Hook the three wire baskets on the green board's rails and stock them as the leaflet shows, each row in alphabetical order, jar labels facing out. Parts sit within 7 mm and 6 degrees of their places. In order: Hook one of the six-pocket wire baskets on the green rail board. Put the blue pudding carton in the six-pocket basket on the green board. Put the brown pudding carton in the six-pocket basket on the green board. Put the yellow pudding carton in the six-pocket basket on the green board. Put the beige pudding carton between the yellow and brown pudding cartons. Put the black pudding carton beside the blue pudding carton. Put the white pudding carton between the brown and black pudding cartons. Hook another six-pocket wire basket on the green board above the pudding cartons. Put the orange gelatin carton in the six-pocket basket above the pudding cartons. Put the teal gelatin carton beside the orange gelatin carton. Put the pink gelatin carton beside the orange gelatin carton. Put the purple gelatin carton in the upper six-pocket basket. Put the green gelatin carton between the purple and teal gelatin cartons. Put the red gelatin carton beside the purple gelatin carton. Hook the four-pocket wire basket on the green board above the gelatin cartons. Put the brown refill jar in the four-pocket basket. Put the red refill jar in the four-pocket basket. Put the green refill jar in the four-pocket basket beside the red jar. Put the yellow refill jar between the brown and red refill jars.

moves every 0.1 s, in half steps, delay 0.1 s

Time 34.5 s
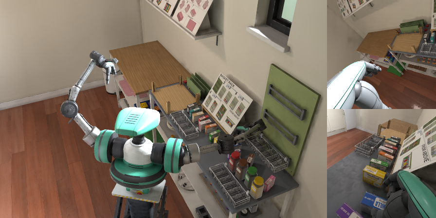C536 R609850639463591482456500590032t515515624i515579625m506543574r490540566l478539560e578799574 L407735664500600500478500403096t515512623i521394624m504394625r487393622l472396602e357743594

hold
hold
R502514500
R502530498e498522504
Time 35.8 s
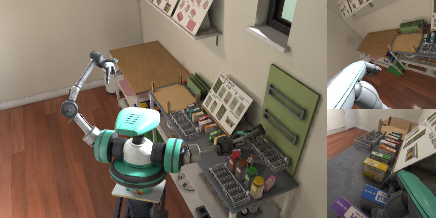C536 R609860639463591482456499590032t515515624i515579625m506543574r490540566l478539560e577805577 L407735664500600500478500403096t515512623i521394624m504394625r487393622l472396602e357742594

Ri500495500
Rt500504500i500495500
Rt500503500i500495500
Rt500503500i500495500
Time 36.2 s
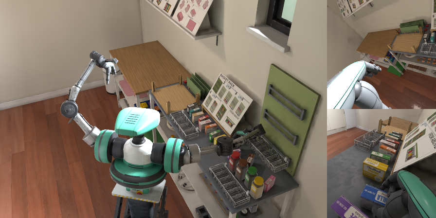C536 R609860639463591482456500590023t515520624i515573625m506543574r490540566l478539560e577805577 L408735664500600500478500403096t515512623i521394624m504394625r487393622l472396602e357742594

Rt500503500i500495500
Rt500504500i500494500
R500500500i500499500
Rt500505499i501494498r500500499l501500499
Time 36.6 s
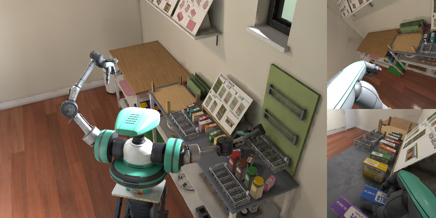C536 R609860639463591482456499590018t515523624i515569626m506543574r490540566l478539560e577805577 L407735664500600500478500403096t515512623i521394624m504394625r487393622l472396602e357742594

Rt500511497i501487496m500500497r500500497l501500497
Rt501516496i502481495
Ri502483496m500500497r500500497l501500497
Rt501517496m500500497r500500497l501500497
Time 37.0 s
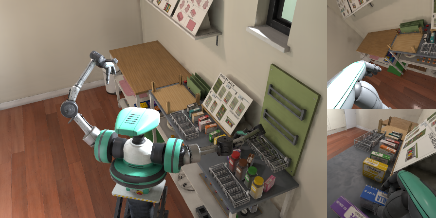C536 R609860639463591482456500590016t515524624i515567625m506543571r490540563l479539557e577805577 L408735664500600500478500403096t515512623i521394624m504394625r487393622l472396602e357742594

R500496500m500500497r500500497
R500480500m500500497r500500497l500500498
R500460500m500500497r500500497l500500498
R498434500
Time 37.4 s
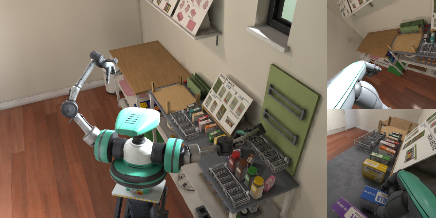C536 R609858639463591482455500590016t515524624i515567625m506544568r490540560l479539554e577805577 L408735664500600500478500403096t515512623i521394624m504394625r487393622l472396602e357742594

R496418498500502500500m500500497r500501498l500501498
R491420495500510500500
R487434492500520500500
R483450490500530500500m500501498r499501499l500501499
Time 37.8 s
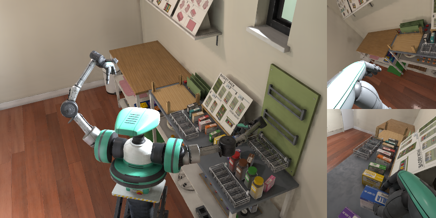C536 R608842639463591484460500592016t515524624i515567625m506544565r490541558l479540552e579799570 L407735664500600500478500403096t515512623i521394624m504394625r487393622l472396602e357742594

R479460488500536502500
R474470485502536502500
R470478481502536500500r500501499l500501499
R471482475500538500500
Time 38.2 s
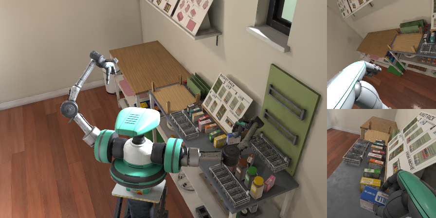C536 R603835636460591494484500599017t515524624i515567625m506545563r490541557l478541551e580799551 L408735664500600500478500403096t515512623i521394624m504394625r487393622l472396602e357742594

R475484471500538502500
R490484467502538502500
R504484462502536500500e481520435
R514484461500536502500e482522446
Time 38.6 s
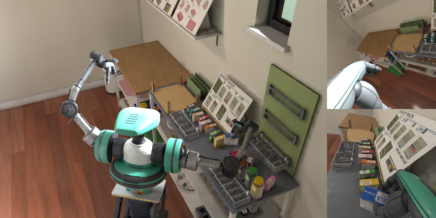C536 R599832630459591506513499599017t515524624i515567625m506545563r490542556l478542551e577802534 L407735664500600500478500403096t515512623i521394624m504394625r487393622l472396602e357742594

R520486466500536502500
R524484468500538500500
R524486466500538500500
R526486469500536500500
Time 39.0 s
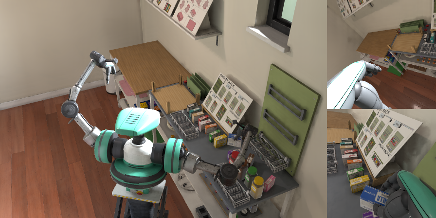C536 R604829623462591517540499592017t515524624i515567625m506545563r490542556l478542551e573805523 L408735664500600500478500403096t515512623i521394624m504394625r487393622l472396602e357743594

R527488471500536500500
R527488471500536500500e485506474
R525488471500536500500e485508476
R525488471500536500500
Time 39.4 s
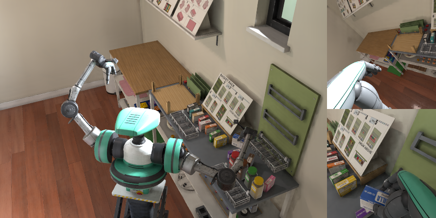C536 R610827617468591527563499578017t515524624i515567625m506545563r490542556l478542551e569806516 L408735664500600500478500403096t515512623i521394624m504394625r487393622l472396602e357743594

R527488471500538500500
R527488473500538500500
R527488475500536500500
R527488475500536500500
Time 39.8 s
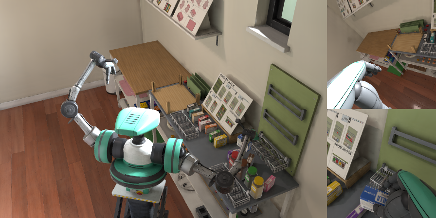C536 R616824612476591535582500557017t515524624i515567625m506545563r490542556l478542551e566806511 L407735664500600500478500403096t515512623i521394624m504394625r487393622l472396602e357743594

R527488473500538500500
R527486473500538500500
R527488473500536500500e496498496
R525488475500536500500
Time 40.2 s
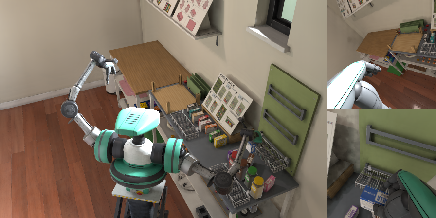C536 R623822606486590540595500532017t515524624i515567625m506545563r490542556l478542551e564804508 L408735664500600500478500403096t515512623i521394624m504394625r487393622l472396602e357743594

R527488475500538500500
R527488475500538500500
R527488475498536500500
R527490475498536500500
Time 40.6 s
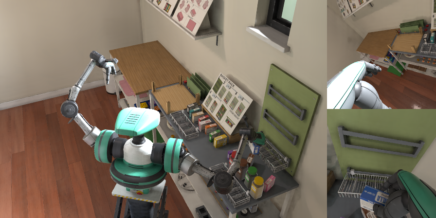C536 R629820601498590543600500505017t515524624i515567625m506545563r490542556l478542551e564803508 L408735664500600500478500403096t515512623i521394624m504394625r487393622l472396602e357743594

R527490475500538500500
R527490475500538500500
R527490477500536500500t503517496r500501500
R527492477500536500500e512498515
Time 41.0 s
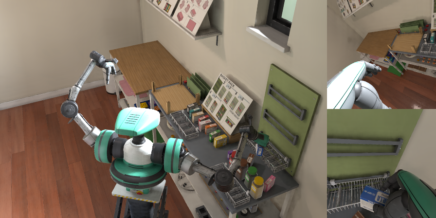C536 R635818595509591542597501477017t515524624i515567625m506545563r490542556l478542551e565801510 L408735664500600500478500403096t515512623i521394624m504394625r487393622l472396602e357743594

R529492477500538500500e516500522
R529492477500538500500
R529494477498538500500
R530494479500536500500
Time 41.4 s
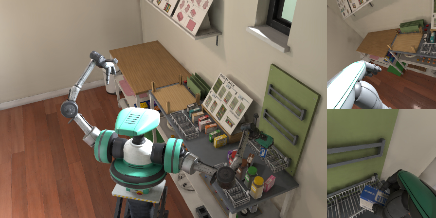C536 R642816590520590538587501451017t516524624i515567625m506545563r490543556l478542551e568800514 L408736664500600500478500403096t515512623i521394624m504394625r487393622l472396602e357743594

R531498477500536500500
R531498477500538500500
R530500479500538500500
R532504481498538500500t500516496
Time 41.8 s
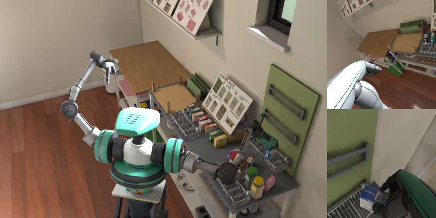C536 R649816585529590531571501429017t516524624i515567626m506545563r490543556l478542551e571799519 L408735664500600500478500403096t515512623i521394624m504394625r487393622l472396602e357743594

R532508483498538500500
R532514487500538500500
R529520491500536498500
R527526497500526498500
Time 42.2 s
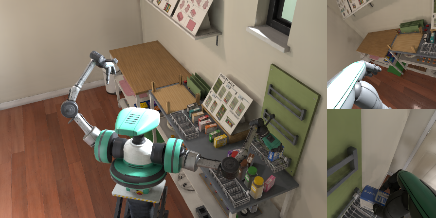C536 R656818581536591521548501412017t515524624i515568626m506545563r490543556l478542551e575798528 L408735664500600500478500403096t515512623i521394624m504394625r487393622l472396602e357743594

R520528502500516500500
R510518501500508500500
hold
R500498498
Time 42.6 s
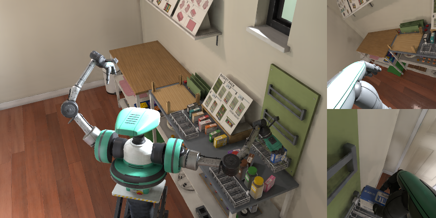C536 R660823581539591517539501408017t515524624i515568626m506545563r490543556l478542551e577798534 L408735664500600500478500403096t515512623i521394624m504394625r487393622l472396602e357743594

hold
R502500502498502500500
R509506507
R519516510496502500500
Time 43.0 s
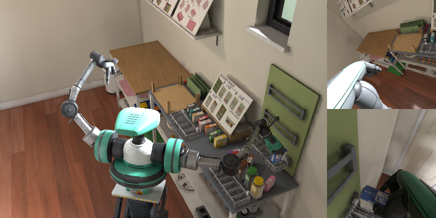C536 R661823581539591516538500407017t515524624i515568626m506545563r490543556l478542551e577798534 L407735664500600500478500403096t515512623i521394624m504394625r487393622l472396602e357743594

R521530510494502501500
R517540508494502501500
R510546503496500500500
R502550502
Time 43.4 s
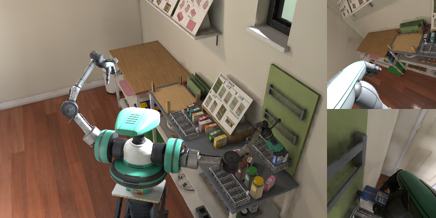C536 R665831583538592512537497407017t515524624i515568626m506545563r490543556l478542551e579799539 L408735664500600500478500403096t515512623i521394624m504394625r487393622l472396602e357743594

R498546500
R498538498
R500530500
R500522500
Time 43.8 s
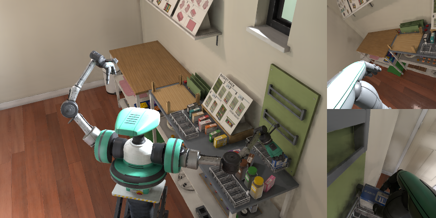C536 R665840583539591512537496407017t515524624i515568626m506545563r490543556l478542551e579799539 L408735664500600500478500403096t515512623i521394624m504394625r487393622l472396602e357743594

R498512500
hold
hold
hold
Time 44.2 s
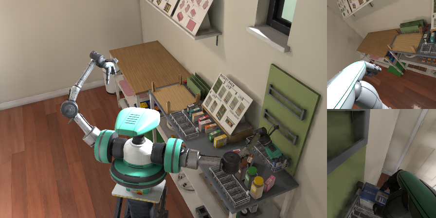C536 R665842583539591512537497407017t515524624i515568626m506545563r490543556l478542551e579799539 L407735664500600500478500403096t515512623i521394624m504394625r487393622l472396602e357743594

Rt501512497i502487496
Rt500504499i500496499
Rt500499500i500501500
Rt500499500i500501500
Rt500498500i500501500
Rt500498500i500502500
Rt500495500i500506500m500500502r500499501l500499501
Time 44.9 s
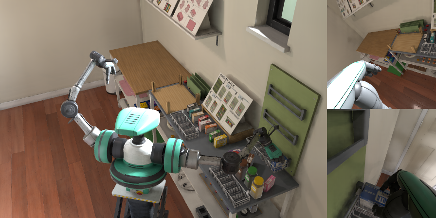C536 R665843583539591512537497407020t515522624i515570626m506545563r490543556l478542551e579799539 L408735664500600500478500403096t515512623i521394624m504394625r487393622l472396602e357743594

Rt500492500i501509500m500499506r500499502
Rt500494500r500498506l500499504
Rt500497500i500503500m500500506r500499504l501497505
Rm500500506l501499506
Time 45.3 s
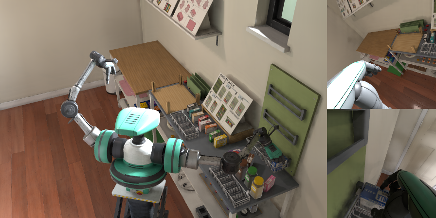C536 R665843583539591512537497407031t515515624i515579626m506543568r490541560l478540553e579799539 L407735664500600500478500403096t515512623i521394624m504394625r487393622l472396602e357743594

Rr500498503
R500496500r500498503l500501503
R502482500m500500501r500499503l500500502
R500466500
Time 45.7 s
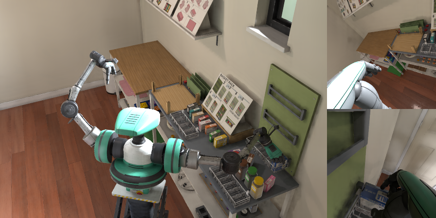C536 R665842583539591512537497407032t515515624i515579626m506543574r490539564l478540559e579799539 L408735664500600500478500403096t515512623i521394624m504394625r487393622l472396602e357743594

R496454504r500501501
R489450505500498500500r500501501
R483464508500486502500r500501501
R481480510498472504500
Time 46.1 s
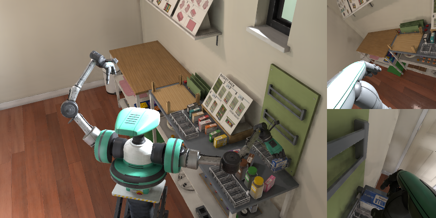C536 R663833584538592513539497408032t515515624i515579626m506543574r490540565l478539560e579799539 L408735664500600500478500403096t515512623i521394624m504394625r487393622l472396602e357743594

R481490510497466506500
R479496510497464508500
R479500510497464506500e490504465
R479502512495464506500
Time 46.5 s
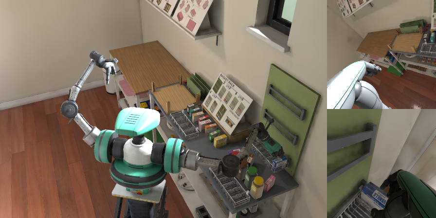C536 R659831587530593519561497421032t515515624i515579626m506543574r490540566l478539560e577797531 L408735664500600500478500403096t515512623i521394624m504394625r487393622l472396602e357743594

R479502512495464506500
R479504510495464506500
R481502512497464506500
R481504512495464506500
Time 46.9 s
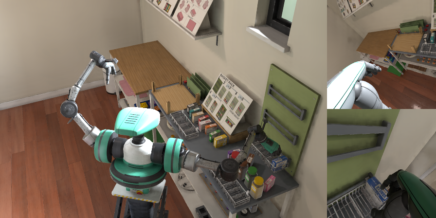C536 R654832589521595523580497440032t515515624i515579626m506543574r490540566l478539560e574798525 L407735664500600500478500403096t515512623i521394624m504394625r487393622l472396602e357742594

R481506512496464504500
R481504510496466504500
R487502507498480504500
R496500502
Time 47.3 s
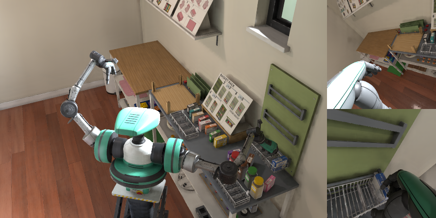C536 R649833592512596524592498461032t515515624i515579626m506543574r490540566l478539560e572798520 L407735664500600500478500403096t515512623i521394624m504394625r487393622l472396602e357742594

R500500500500498500500
hold
hold
R492502503498486500500t500497500i500503500
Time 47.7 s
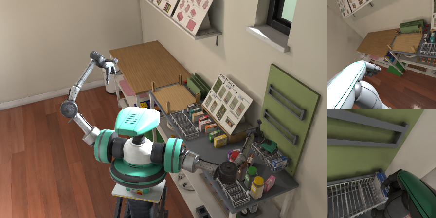C536 R649833592511596524593498463032t515515624i515579626m506543574r490540566l478539560e572798519 L408735664500600500478500403096t515512623i521394624m504394625r487393622l472396602e357742594

R483504508494472501500t500492500i500508500
R479504512492464503500t500487500i500513500
R479504512494462503500t500484500i500516500
R479506512494462501500t500484500i500514500
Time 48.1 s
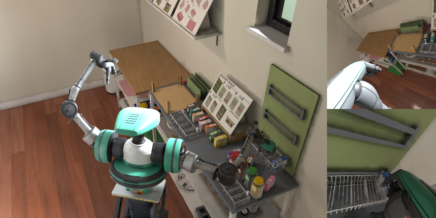C536 R645834594505597522598498483047t515505624i515590626m506543574r490540566l478539560e570797517 L407735664500600500478500403096t515512623i521394624m504394625r487393622l472396602e357742594

R479508512494464501500t500488499i500511498
R479508512494464501500
R481508512494464501500
R481508512494464499500e496508496
